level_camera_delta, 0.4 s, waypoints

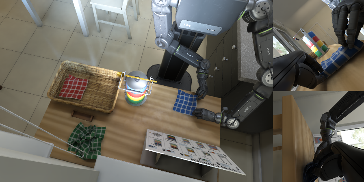R 423 1039 446, -47 68 -56, 42 -39 -82, 5, tips 13 32 104, 20 49 105, 5 50 105, -9 34 52, -18 34 45. L 400 1048 343, -55 82 18, 77 58 -26, 0, tips 13 -35 103, 19 -48 105, 5 -48 105, -8 -36 47, -19 -35 43. Base. Camera 1069, 4 91 42, 100 -4 0

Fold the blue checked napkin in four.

R501500497500500500516t500490501i500506500m500507500r500500503l500499504 L500500500500500500499t501494498i500503499m500503499r500500500l500500500 B500500500
